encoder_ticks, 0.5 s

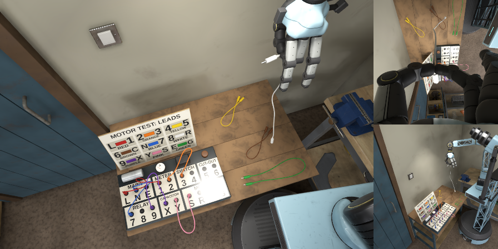R joints 70 13 102 101 -8 81 -149, 514 190 653, -3 6 -100, -100 -4 3, 0, tips 0 -14 158, 30 96 175, 0 6 161, -30 96 176. Torso joints 522. Camera 108 483 1172, 42 0 -91, -14 -99 -6
2845,2192,3210,3195,1951,2975,357,0,0,-14,158,30,96,175,0,6,161,-30,96,176,522

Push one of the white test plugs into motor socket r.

2658,2196,3037,3190,1918,2940,386,0,0,-10,156,30,95,177,0,-1,156,-30,94,176,522
